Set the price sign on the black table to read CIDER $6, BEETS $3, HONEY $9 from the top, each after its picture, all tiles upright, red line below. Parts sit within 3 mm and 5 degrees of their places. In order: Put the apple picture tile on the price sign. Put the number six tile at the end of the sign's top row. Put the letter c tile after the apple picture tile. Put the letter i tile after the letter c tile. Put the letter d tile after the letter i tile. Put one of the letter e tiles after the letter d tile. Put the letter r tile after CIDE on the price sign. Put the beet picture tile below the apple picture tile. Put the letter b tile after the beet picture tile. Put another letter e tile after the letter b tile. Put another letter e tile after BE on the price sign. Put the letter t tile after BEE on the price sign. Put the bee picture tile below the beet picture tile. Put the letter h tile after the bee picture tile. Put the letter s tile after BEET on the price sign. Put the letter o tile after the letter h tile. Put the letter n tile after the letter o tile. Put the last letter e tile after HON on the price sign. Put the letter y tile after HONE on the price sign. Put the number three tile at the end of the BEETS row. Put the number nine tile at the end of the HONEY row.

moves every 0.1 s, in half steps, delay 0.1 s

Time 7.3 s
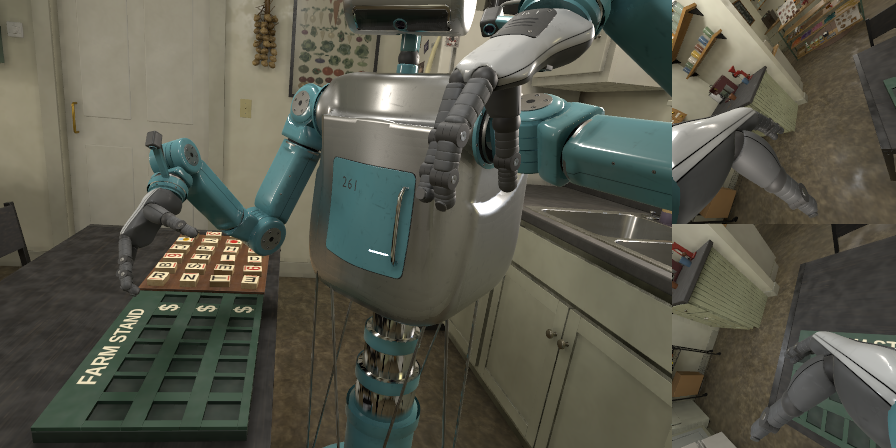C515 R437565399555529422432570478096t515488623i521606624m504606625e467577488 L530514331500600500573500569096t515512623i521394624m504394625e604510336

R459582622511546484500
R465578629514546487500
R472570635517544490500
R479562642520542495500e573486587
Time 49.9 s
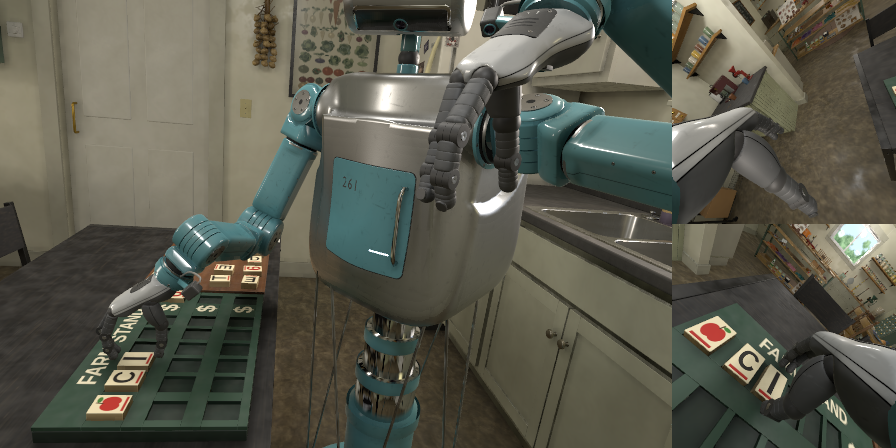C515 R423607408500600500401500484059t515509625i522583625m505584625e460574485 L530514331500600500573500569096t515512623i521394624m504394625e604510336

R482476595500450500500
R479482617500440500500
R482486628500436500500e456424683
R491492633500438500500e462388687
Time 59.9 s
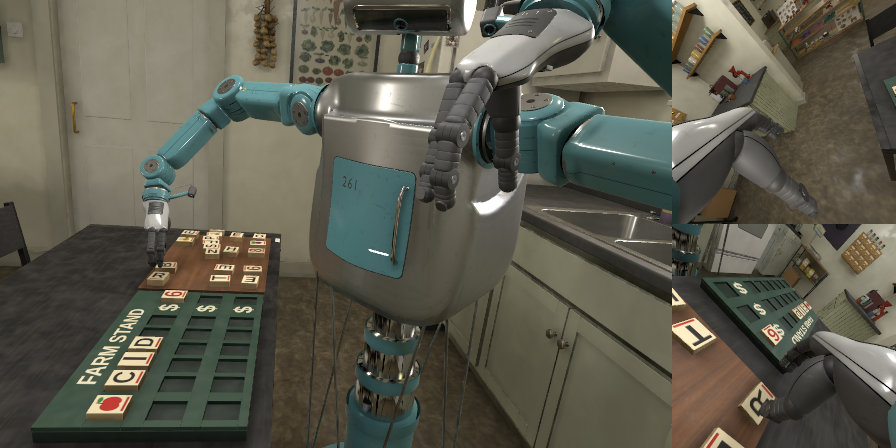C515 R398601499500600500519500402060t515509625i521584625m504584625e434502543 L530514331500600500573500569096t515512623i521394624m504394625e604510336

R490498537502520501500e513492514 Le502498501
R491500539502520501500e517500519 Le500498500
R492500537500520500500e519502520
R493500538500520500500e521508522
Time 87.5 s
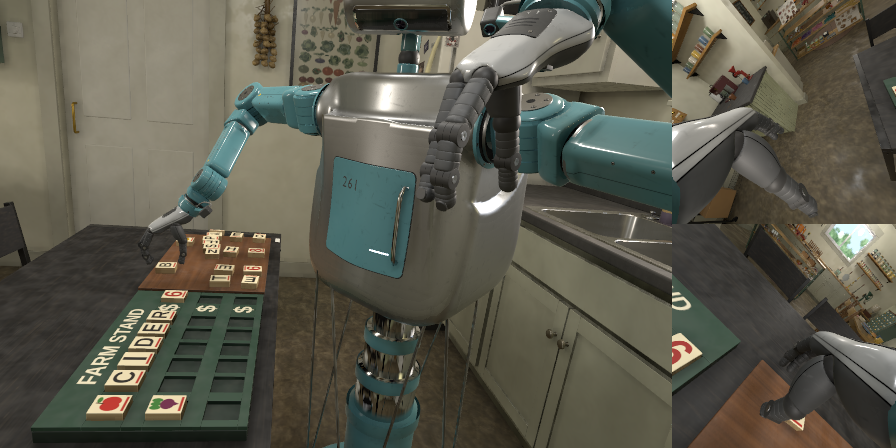C515 R399604505500600500402500482060t515509625i521584625m504584625e448505556 L530514331500600500573500569096t515512623i521394624m504394625e603511336

R473526567
R484520541
R493510519
hold
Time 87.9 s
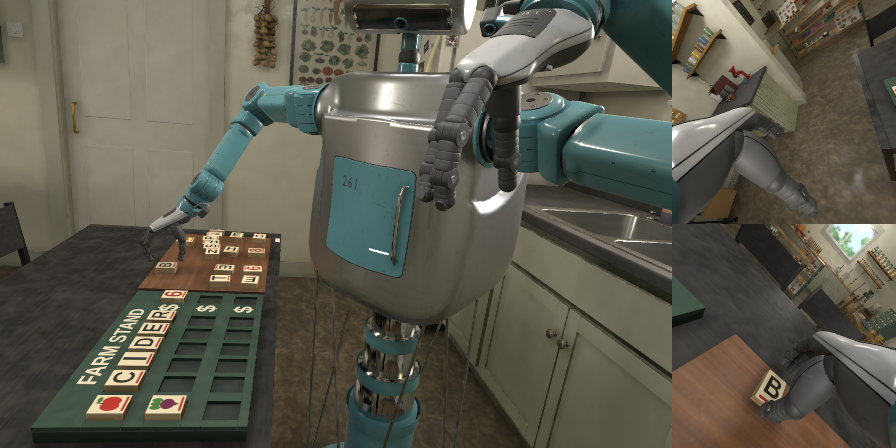C515 R394609518500600500402500481060t515509625i521584625m504584625e449505556 L530514331500600500573500569096t515512623i521394624m504394625e604510336

R500500500
hold
R500502500
R501508498
R501516498
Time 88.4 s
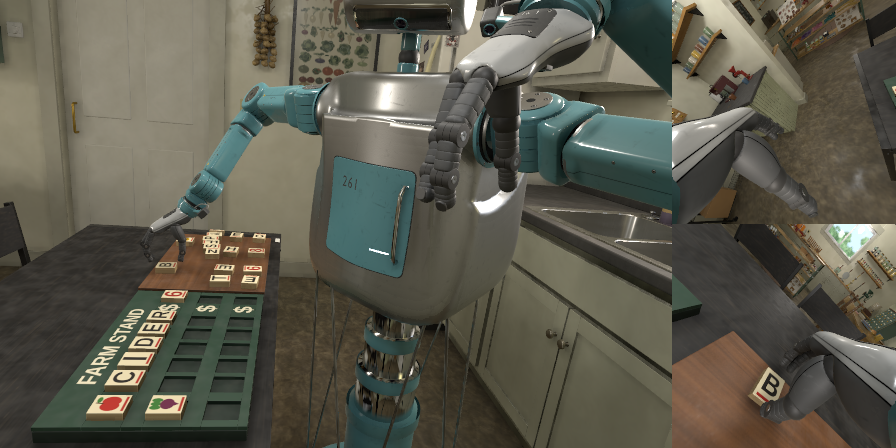C515 R394610518500600500402500481060t515509625i521584625m504584625e449506556 L530514331500600500573500569096t515512623i521394624m504394625e604510336

R500520500
R500520500t500502500i500497500m500497500e485506487
R500514500t500505500i500495500m500495500e485502487
R500510500i500495500e486502492
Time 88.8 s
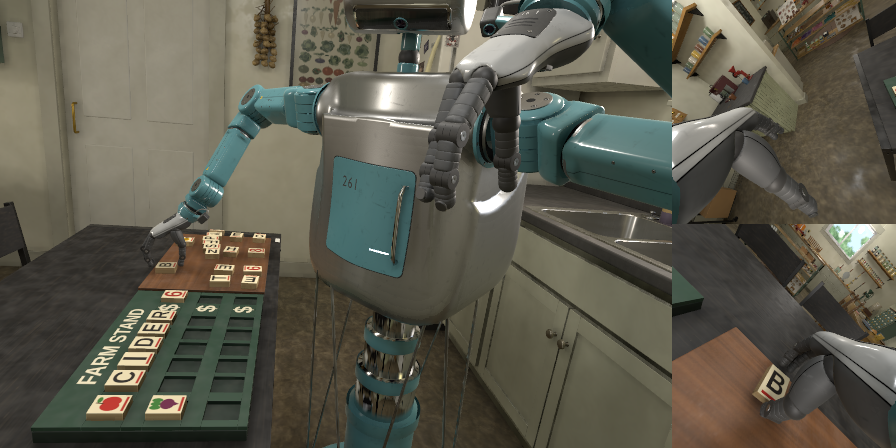C515 R394614518500600500402500481057t515510625i521582625m504582625e446507554 L530513331500600500573500569096t515512623i521394624m504394625e604510336

R500506500t500504500i500495500m500495500e493502496
R500500500t500504500e500500500
R500486500t500504500e505490504 Le500498500
R501474496t500505500i500497500
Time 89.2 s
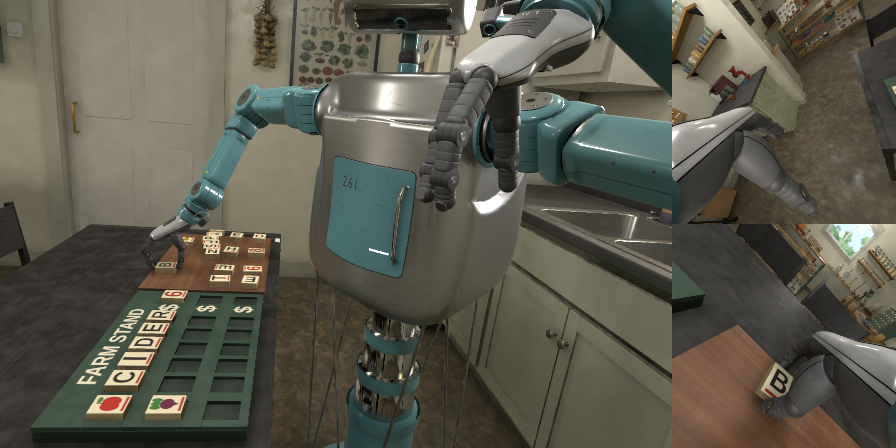C515 R394614518500600500402500481048t515514625i521577625m504577625e446506554 L530514331500600500573500569096t515512623i521394624m504394625e604510336

R508466486t501515498i499490499m501495499
R514460466t502525495i499484497m501491498
R527462435t502521495i499486497m500492498
R538466409500502500500t501518496
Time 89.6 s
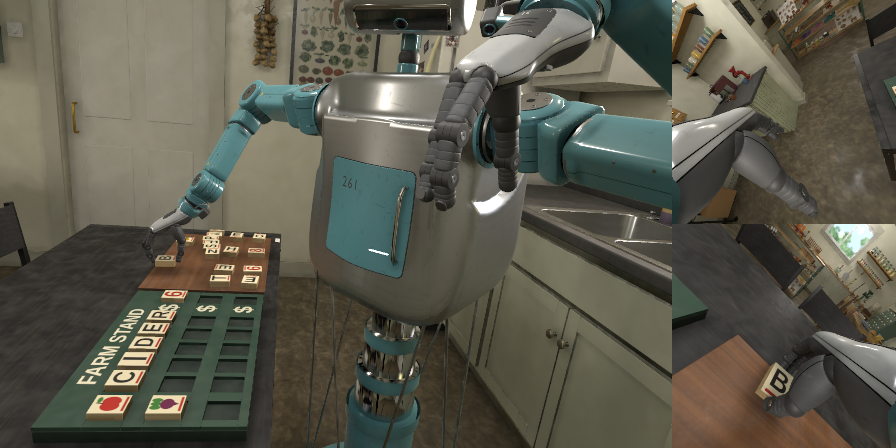C515 R396607513500600500402500482045t515517625i521576625m504576625e448503555 L530513331500600500573500569096t515512623i521394624m504394625e604510336

R548474389t501514498i500490499m500494499
R551482379500502500500t501511498i500492499m500495499
R552490374500502500500t500510499i500493499m500496499
R553494372500502500500t500508499i500494499
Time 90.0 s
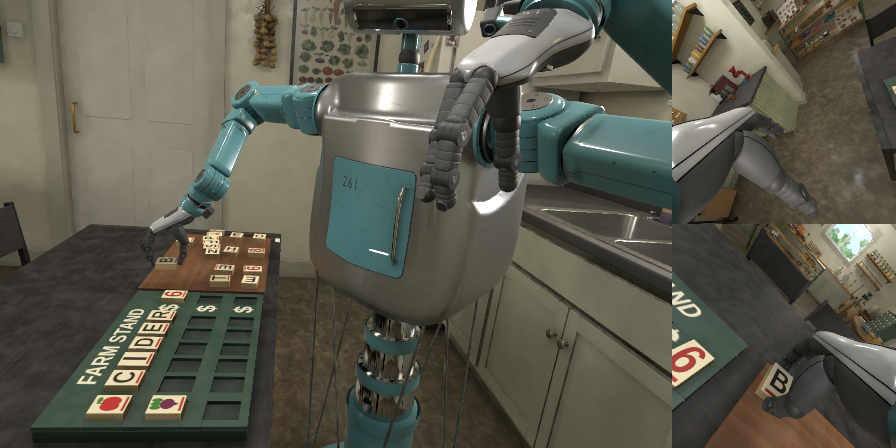C515 R406602489500600500401500483045t515515624i521576625m504576625e437508547 L530514331500600500573500569096t515512623i521394624m504394625e604510336

R554498374500502500500t500507499i500495499
R554500374m500497500e427550382
R552500374500502500500e436548366
R552500374500502500500t501511499i500494500e451546357
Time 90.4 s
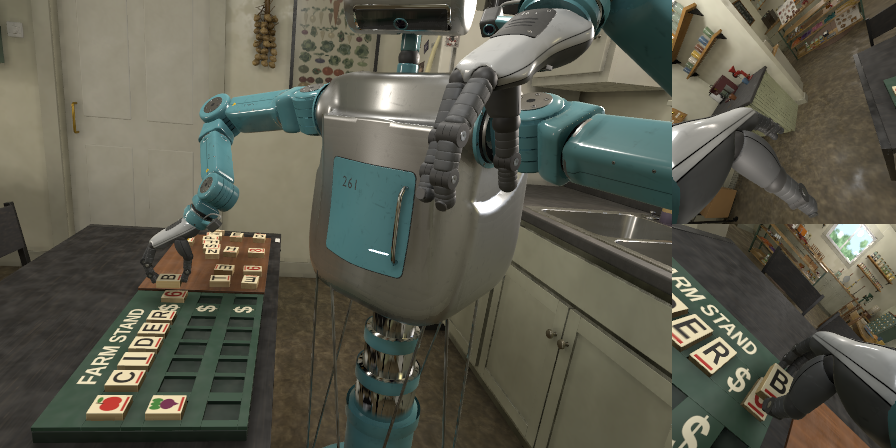C515 R418601461500600500401500484046t515514624i521575625m504576625e422519523 L530514331500600500573500569096t515512623i521394624m504394625e604510336

R553500372500502500500m500496499e469546354
R555500372500502500500i500494499e486544353
R555500372500502500500t500509499e499532350
R555500372500502500500t500508499i500495499m501497499e514526354
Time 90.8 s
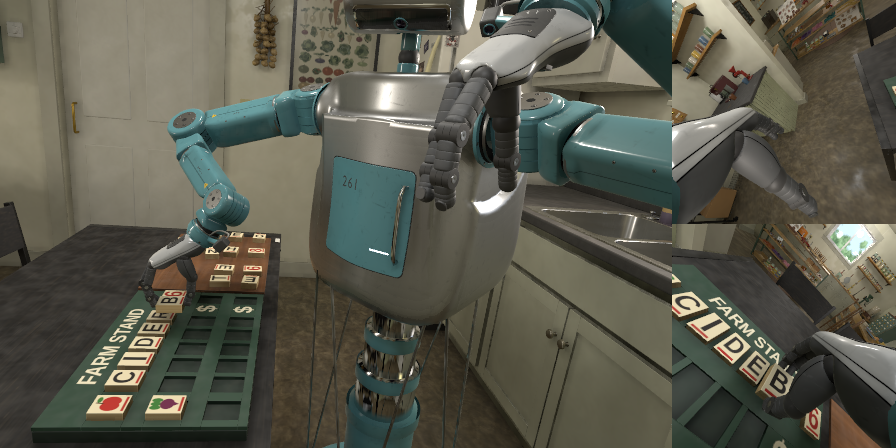C515 R429601434500600500401500486046t515515624i521575626m504576625e418528491 L530514331500600500573500569096t515512623i521394624m504394625e604510336

R552498374498502499500t500507499i500496499e528524365
R553502380e541524378
R547506393500502500500t500509499i500495499e544520396
R540510410t500512499i500494499m500496499e545518415
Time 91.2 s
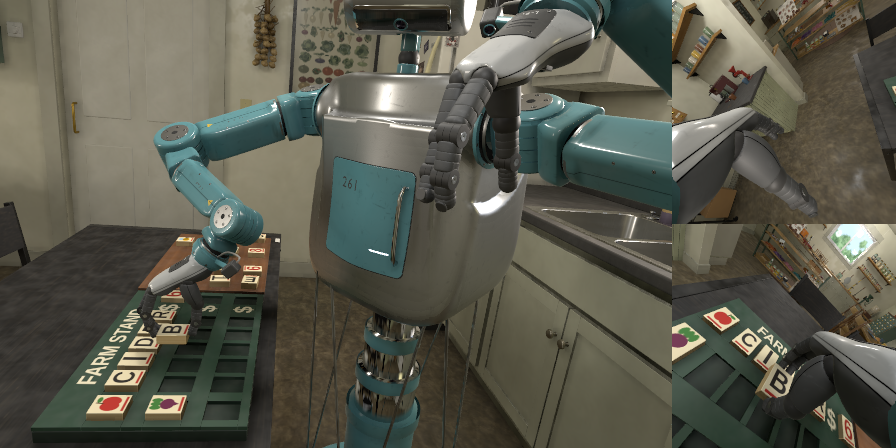C515 R440602408500600500401500488046t515514624i522575625m504576625e425532464 L530514331500600500573500569096t515512623i521394624m504394625e604510336

R529516435t501513499i499493499e537516442
R518522457498500499500e529514464
R508524479t501512499
R504522495t501511499i500494499
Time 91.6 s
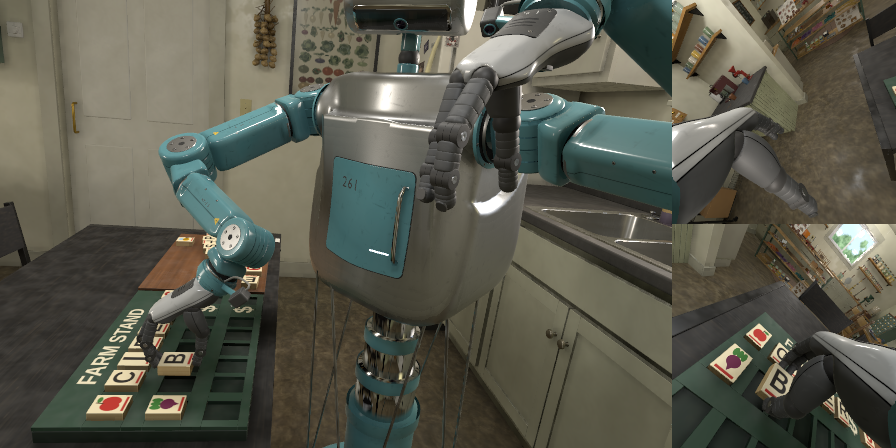C515 R445606395500600501401500489045t515515624i521575625m504576625e432536455 L530514331500600500573500569096t515512623i521394624m504394625e604510336

R500512500t501510499
Rt500509499
Rm500497499
R499500502i500495500
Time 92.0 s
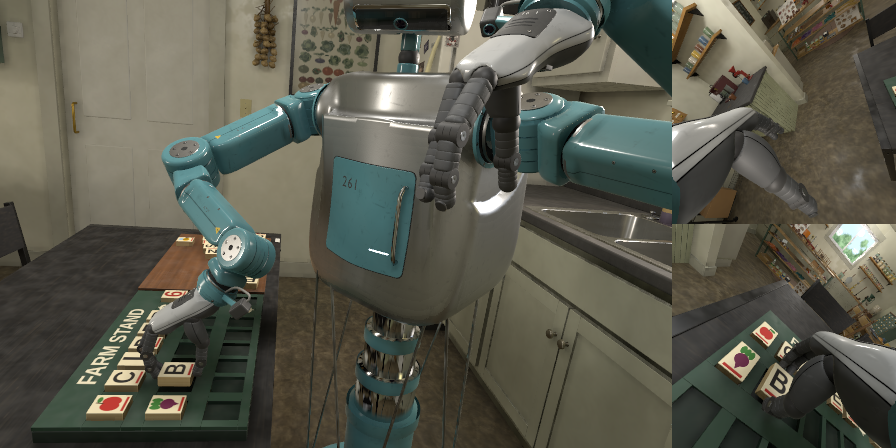C515 R445608395500600500401500489046t515515624i521575625m504576625e432536455 L530514331500600500573500569096t515512623i521394624m504394625e604510336

R499502502
R500506500
R500510500
R500514500t501508499
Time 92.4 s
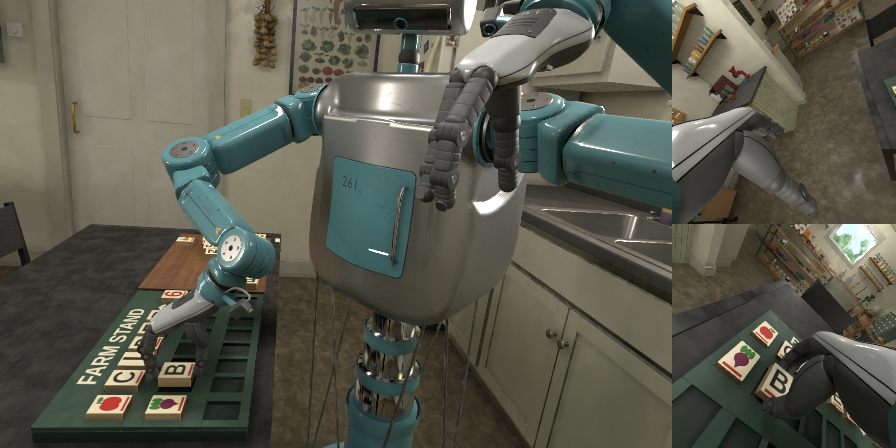C515 R445609395500600500401500489046t515515624i522576626m504576625e432537455 L530514331500600500573500569096t515512623i521394624m504394625e604510336

R500516500t501506500i500496500m500497500
R500512500t500502500i500499500m500499500
Rt499500500i500501500m500501500
Rt500499500i500502500m500502500
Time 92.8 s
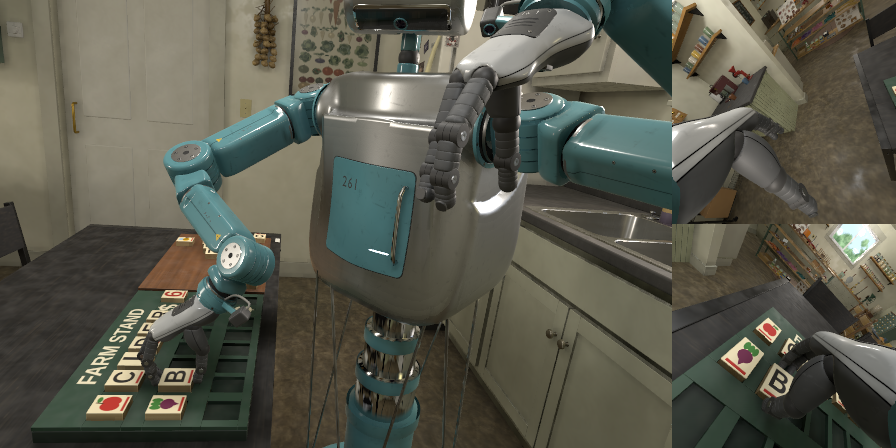C515 R445611395500600500401500489047t515514625i522576626m504576625e433538455 L530514331500600500573500569096t515512623i521394624m504394625e604510336

Rt500498500i500502500m500502500
R500492500t500498500i500502500m500503500
R497482503t500495500i500507500m500506500
R492472514500504500500t500496500
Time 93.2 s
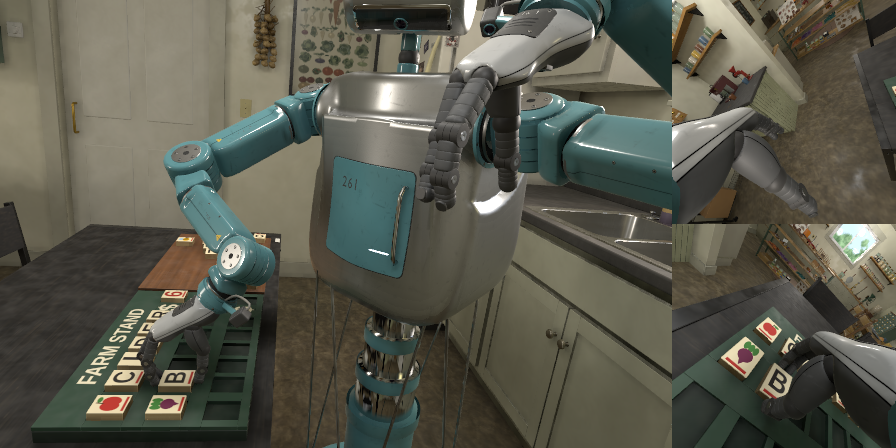C515 R445610395500600500401500489052t515512625i522579626m504579625e432538456 L530514331500600500573500569096t515512623i521394624m504394625e604510336

R486470534500508500500t500498500
R474470563500516500500e466482547
R464474592500522500500m500501500e458482567
R458480613500526500500e457486586
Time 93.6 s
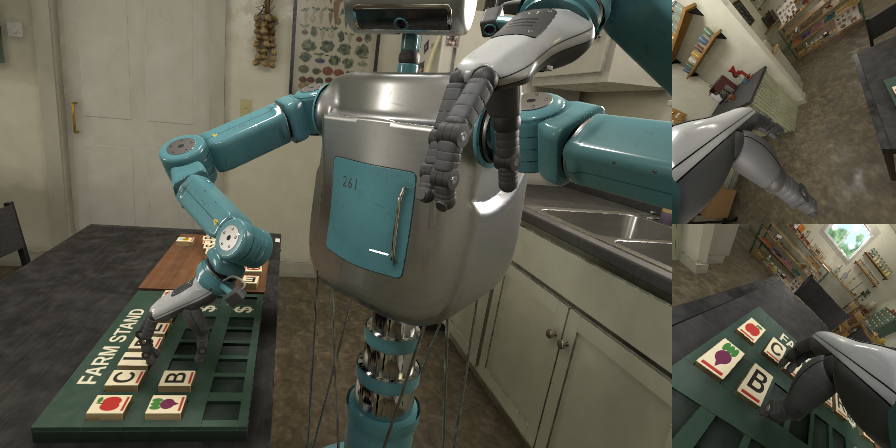C515 R441604405500600500400500498060t515509625i522584626m504584625e426534465 L530514331500600500573500569096t515512623i521394624m504394625e604510336

R457488623500528500500e463490600
R457492629502530501500i499500500e472490606
R459496632502532501500e479486610
R462500633502532501500e487482613
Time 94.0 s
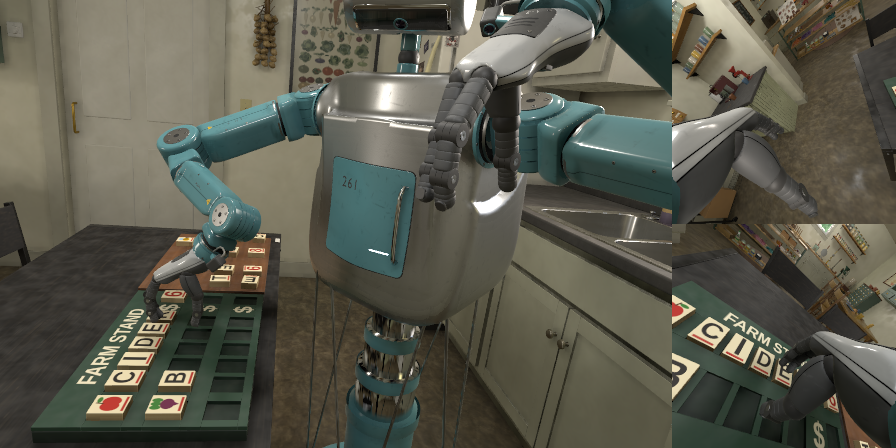C515 R432601432500600499402500519060t515509625i521584626m504584625e419532488 L530513331500600500573500569096t515512623i521394624m504394625e604510336

R465500631502532501500e496478615
R469500632502530499500e504472618
R471502633501530498500e514466618
R473502634500532500500e526462615
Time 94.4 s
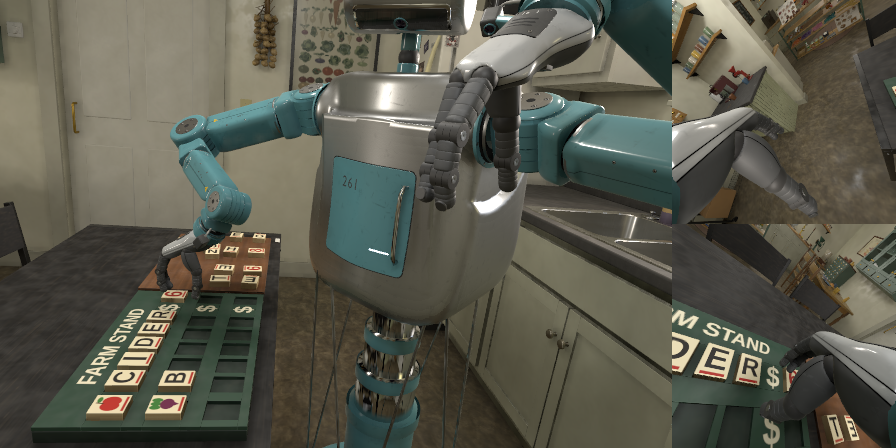C515 R425601460500600500409500540060t515509625i521584626m504584625e420526514 L530514331500600500573500569096t515512623i521394624m504394625e604510336

R476500635502532501500e535456612
R480500636502532501500e543450606
R482500636500532500500
R484500637500530500500
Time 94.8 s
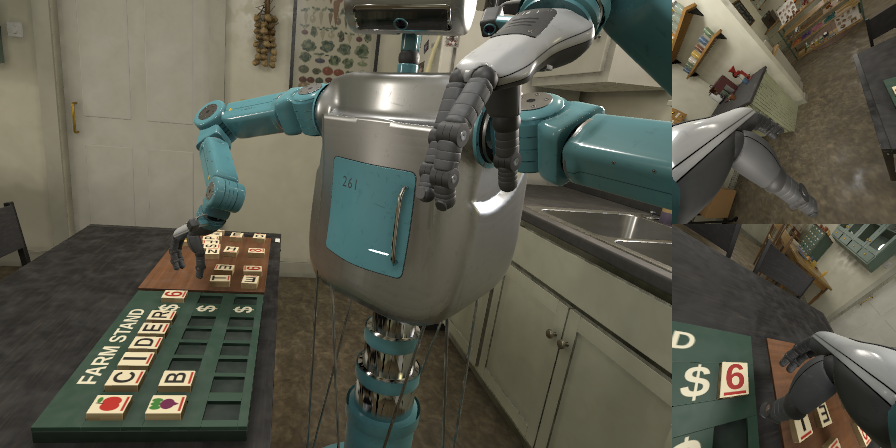C515 R420601489500600500421500561060t515509625i521584626m504584625e430515537 L530513331500600500573500569096t515512623i521394624m504394625e604510336

R488500636502530501500
R492500637502532501500
R492500637500532500500
R495498636500530500500e565450548
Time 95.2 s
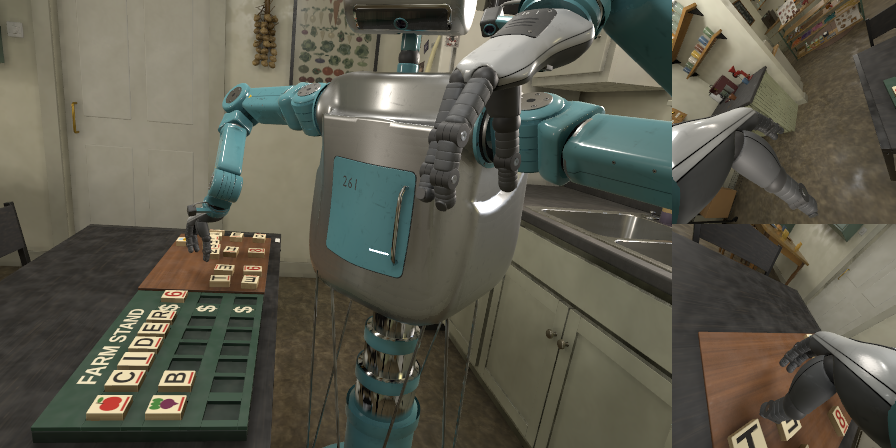C515 R418601519500600500437500578060t515509625i521584626m504584625e443502552 L530514331500600500573500569096t515512623i521394624m504394625e604510336

R499498637502530501500e563456541
R503500636502532501500
R505500637500532500500
R509502638500530500500
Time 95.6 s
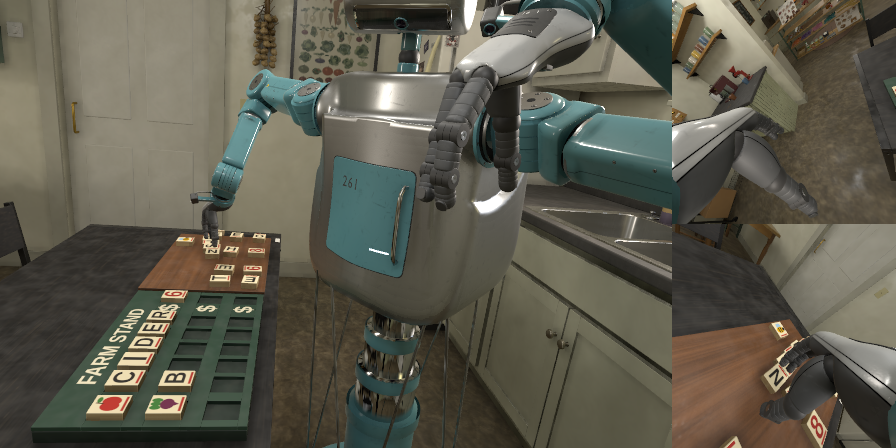C515 R419601548500600500456500590060t515509625i521584626m504584625e456493559 L530514331500600500573500569096t515512623i521394624m504394625e604510336

R511506636500530500500
R512512632502530501500
R513518629502528501500
R515524615502526501500
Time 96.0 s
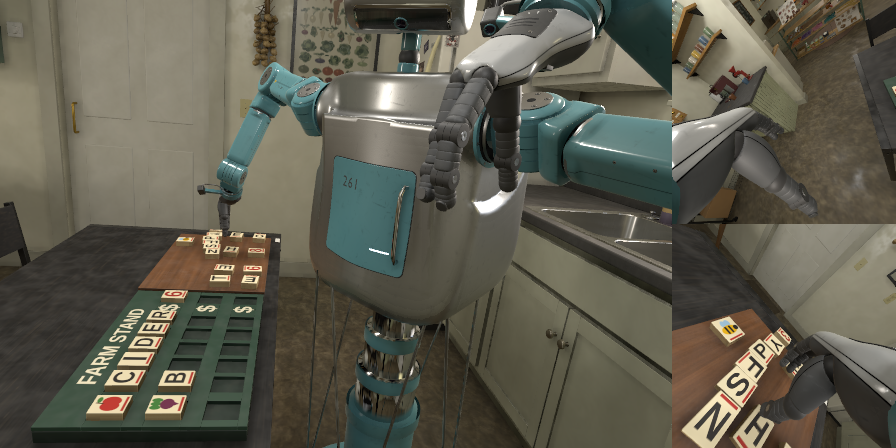C515 R421603577500600500477500597060t515509625i521584626m504584625e459491560 L530514331500600500573500569096t515512623i521394624m504394625e604510336

R514526597500522500500e488526499
R509524569500516500500e487524496
R506518543502510501500
R505510520
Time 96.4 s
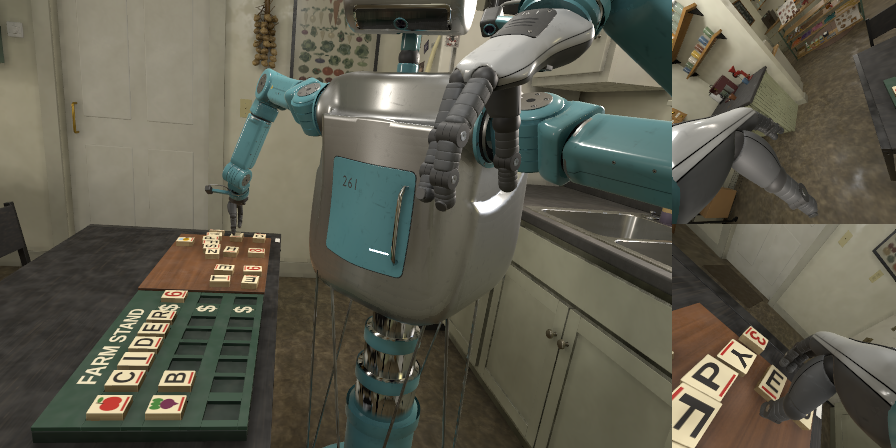C515 R424609595500600499492501600060t515509625i521584626m504584625e456496559 L530514331500600500573500569096t515512623i521394624m504394625e604510336

hold
hold
hold
hold
hold
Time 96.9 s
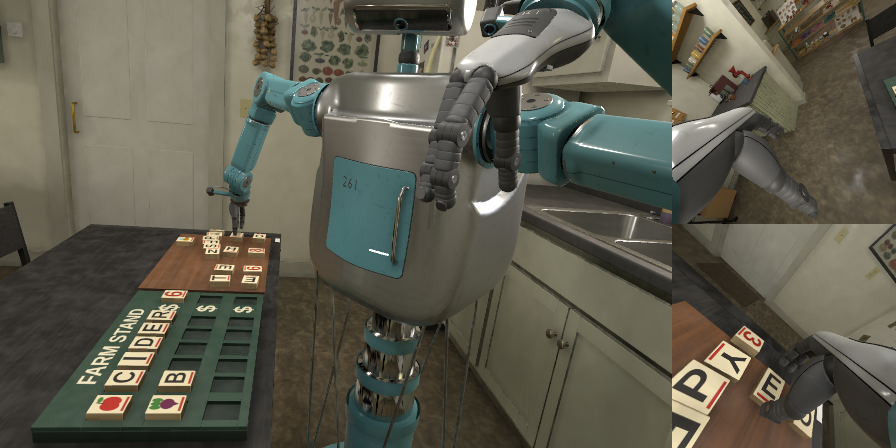C515 R424609597500600500493500600060t515509625i521584626m504584625e455496559 L530514331500600500573500569096t515512623i521394624m504394625e604510336

R502510501
R502518501
R500522500
R500522500t500502500i500499500m500497500
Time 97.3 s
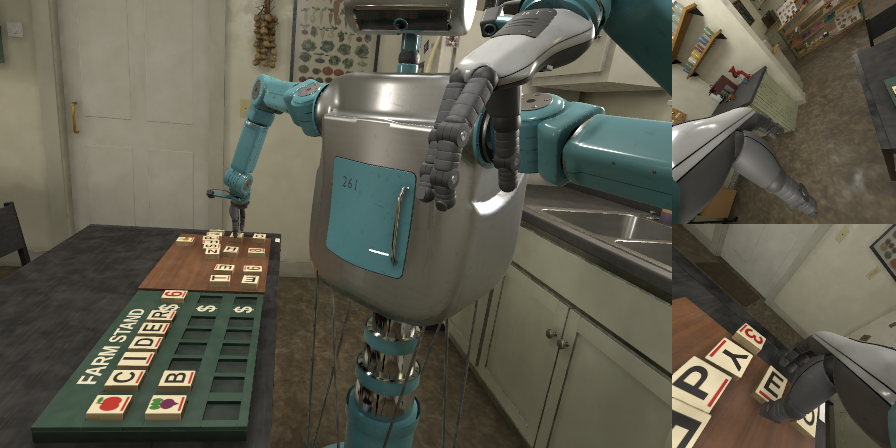C515 R425612597500600500493500600060t515509625i521584626m504584625e453499558 L530514331500600500573500569096t515512623i521394624m504394625e604510336

R500516500t500504500i500496500m500495500
R500510500m500495500
Rt500504500i500496500m500495500
R500500500t500504500i500495500m500496500
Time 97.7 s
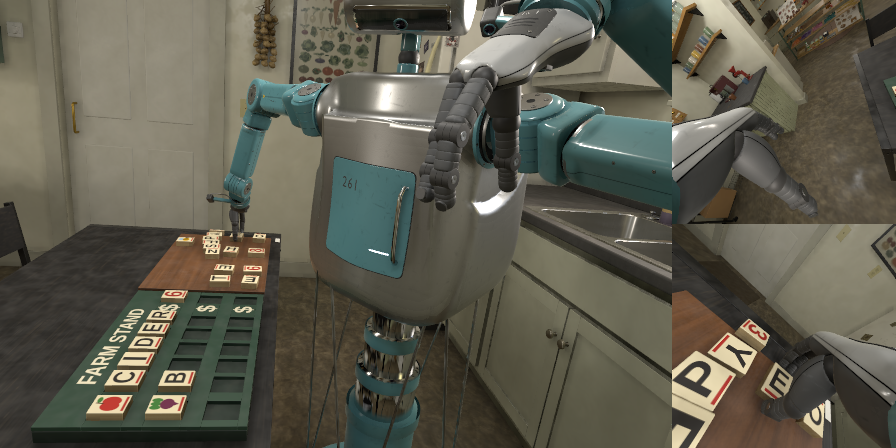C515 R425615597500600500493500600052t515513625i521580626m504579625e451501557 L530514331500600500573500569096t515512623i521394624m504394625e604510336

R500486500t500504500
R501474498t500499500i500499500m500499500
R501464484500498500500t500510499i500493499m500496499
R500460463500496500500t501521496i500487497m500493498
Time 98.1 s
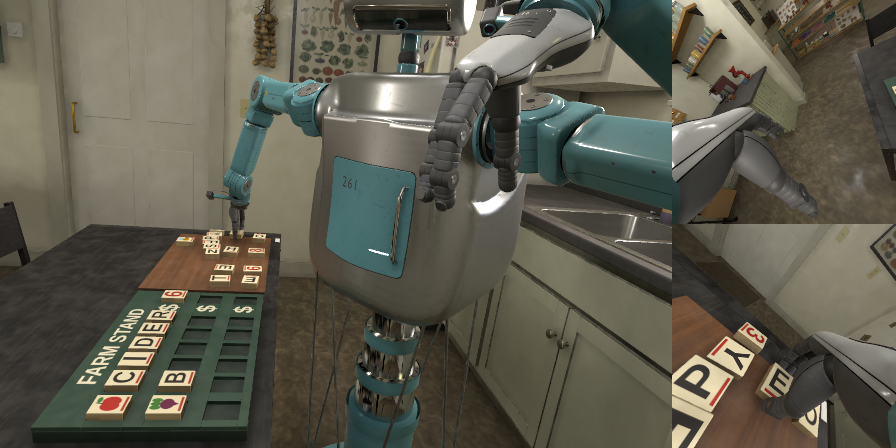C515 R424610596500600500492500600047t515514625i521577626m504577625e455497559 L530514331500600500573500569096t515512623i521394624m504394625e604510336

R499460431500492500500t502524495i500485497m500492498
R496466403498490499500t501518497i500489498m500494499
R496474382498486499500t501514498i500491499m500495499
R497482370500482500500t501511498i500493499m500496499
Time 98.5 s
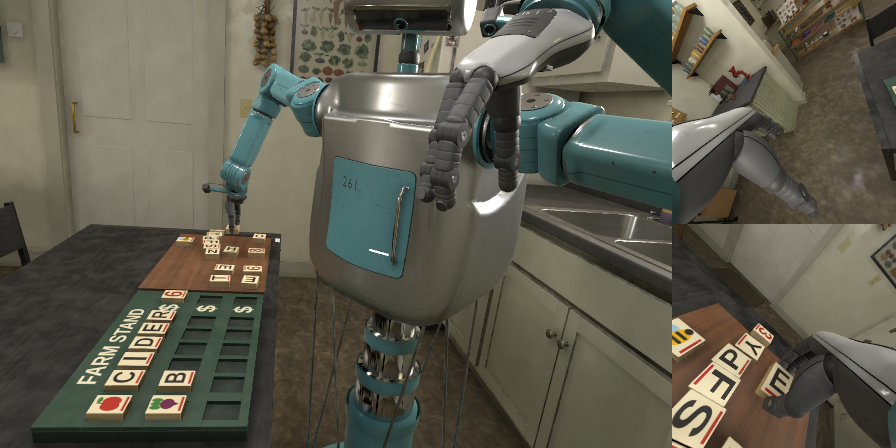C515 R424603577500600500485500599045t515516624i521576625m504576625e460491560 L530514331500600500573500569096t515512623i521394624m504394625e604510336

R501490365500480500500t501508499i500495499m500497499
R502496361498480499500t500506499i500496499m500498499
R504500362498478499500
R503500364500476500500
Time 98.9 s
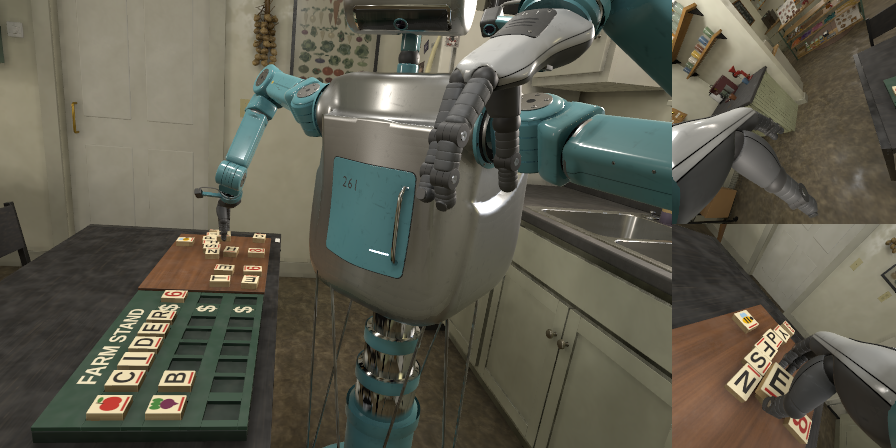C515 R424601547500600500470500595046t515515624i521576625m504577625e454494558 L530514331500600500573500569096t515512623i521394624m504394625e604510336

R505502364500474500500t501509499i499494500m500497500
R508502363498474499500t501511499m500496500
R510502363499472498500t501512499i500493499
R512500364500470500500t501513498i500491498m500494499
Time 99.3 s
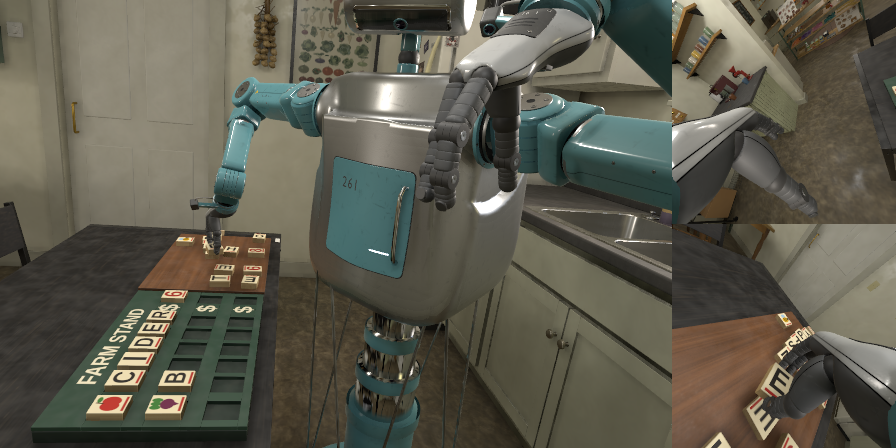C515 R425601518500600500451500587046t515516624i521576626m504576625e440506549 L530514331500600500573500569096t515512623i521394624m504394625e604510336

R513500365500468500500t500511499i500492499
R515500365500468500500t500510499i500493499m500495499e434562404
R516500363500466500500t500509499i500494499m500496499
R516500363500464500500t500508499i500495499
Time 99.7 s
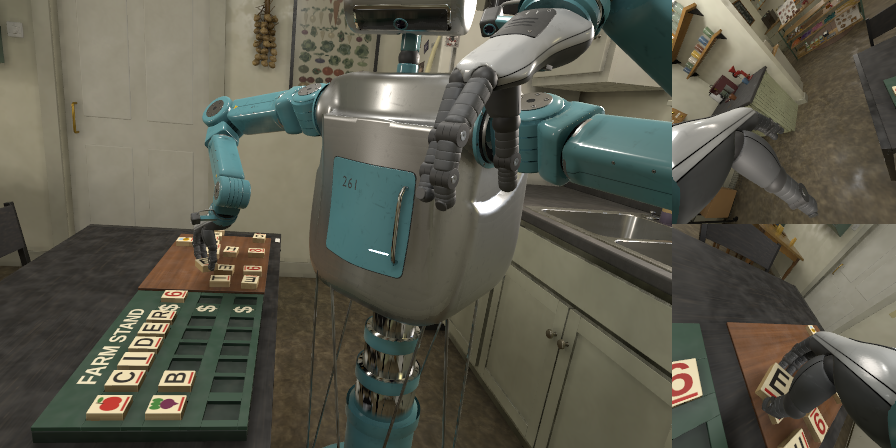C515 R428601489499600500432499573046t515515624i521575625m504576625e425520529 L530513331500600500573500569096t515512623i521394624m504394625e604510336

R522502365499462498500m500497499
R522500365498460499500t500508499
R524500365498458499500e482532379
R524500365500458500500t500510499e491522379
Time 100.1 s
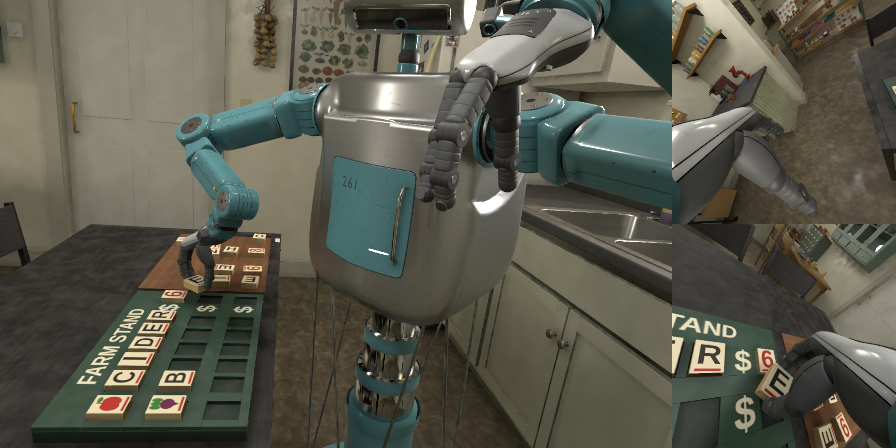C515 R432601460500600500414500550046t515514624i521575625m504576625e419529504 L530514331500600500573500569096t515512623i521394624m504394625e604510336

R526500366500456500500m500496500e500516384
R529500367498456499500t501511499i500494500e508510390
R529502369498454499500m500496499e512504398
R530502373498454499500t501510499e518498407
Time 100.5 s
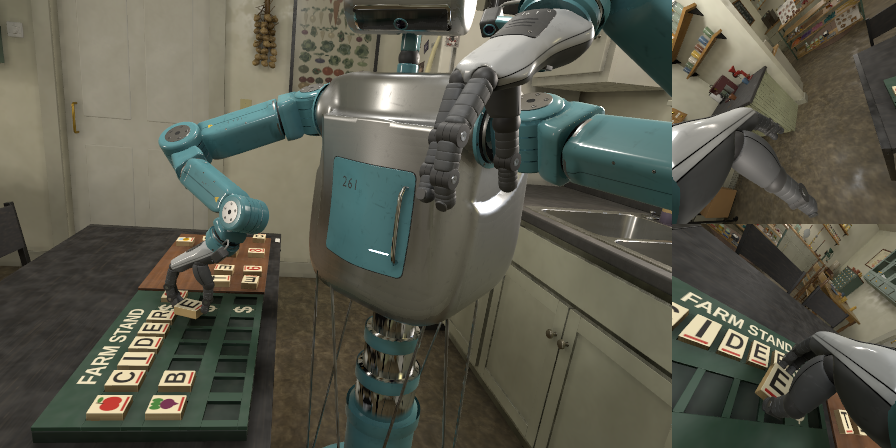C515 R438601431500600501402500520046t515515624i521576626m504576626e420532479 L530514331500600500573500569096t515512623i521394624m504394625e604510336

R528506387498458499500t500508499i500495499e520498421
R525510405498464499500t500507499i500496499m500497499e520498437
R517518432498474499500t500506499i500497499
R510522457498482499500
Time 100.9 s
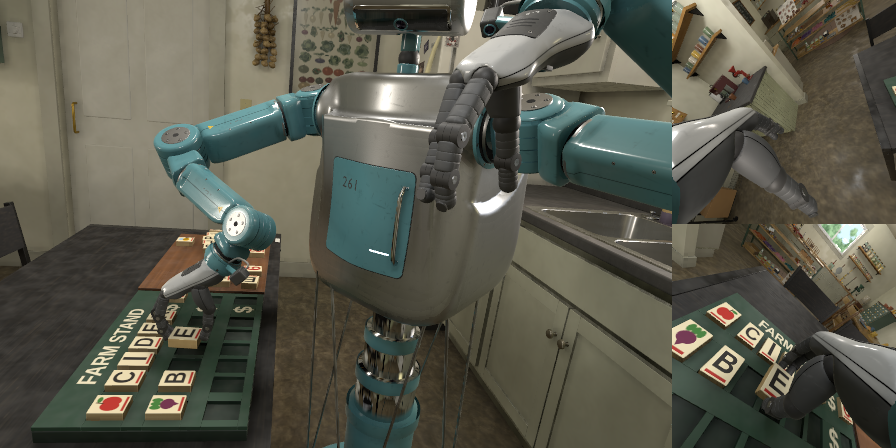C515 R443603410500600500400500493046t515514624i521575625m504575625e425532465 L530514331500600500573500569096t515512623i521394624m504394625e604510336

R505524483t500509499i500495499
R501522496t500511499i499494499m500496499
R500514500500500500500t501512499
Ri500494499
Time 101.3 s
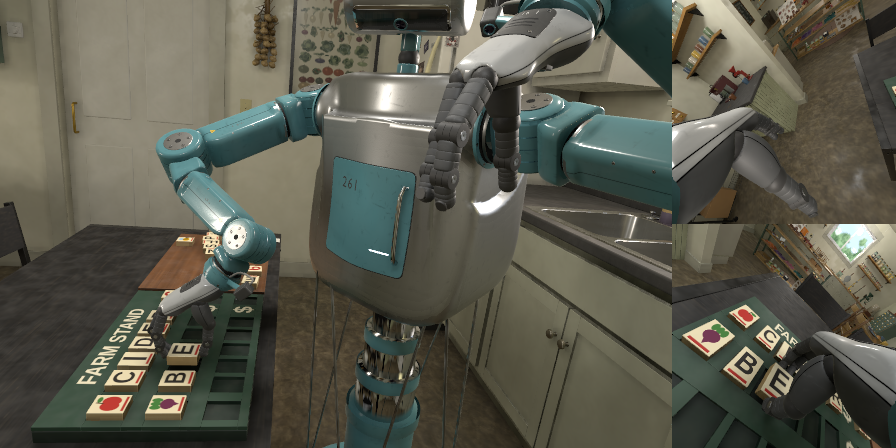C515 R444608408500600500401500489046t515515624i521575625m504575625e426534463 L530514331500600500573500569096t515512623i521394624m504394625e604510336

hold
Rt500511499
Rt500510499
R500504500500498500500
R500510500500496500500i500495499
R500514500t500509499
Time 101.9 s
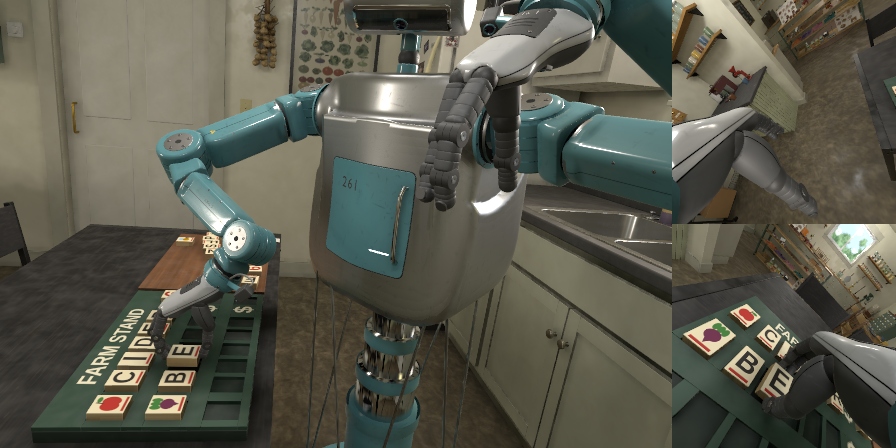C515 R444608408500600500401500488046t515515624i521575625m504575625e426534463 L530514331500600500573500569096t515512623i521394624m504394625e604510336

R499516502t500507500i500496500m500497500
R500512500t500502500i500499500m500499500
R500506500t500499500i500501500m500501500
Ri500501500m500501500
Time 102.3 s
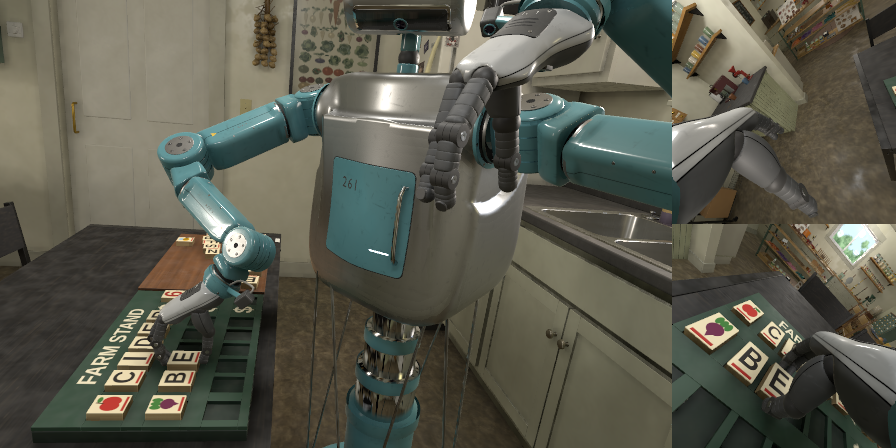C515 R444611408500600500401500488047t515514625i521576625m504576625e427535464 L530514331500600500573500569096t515512623i521394624m504394625e604510336

R500498500t500498500i500502500m500502500
R500490500t500498500i500502500m500503500
R498482501500498500500t500495500i500506500m500507500
R492474514500488500500t500497500i500506500e481474517
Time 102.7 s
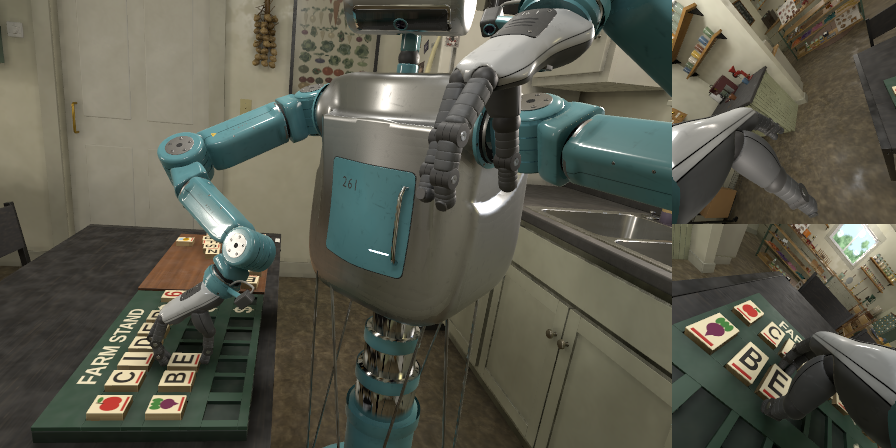C515 R444610408500600500401500487052t515512625i521578625m504579625e426535464 L530514331500600500573500569096t515512623i521394624m504394625e604510336

R482470532500476500500e467462543
R470472562500456500500e453450584
R462476591500440500500i500501500e448438631
R461480616501428498500e462432670
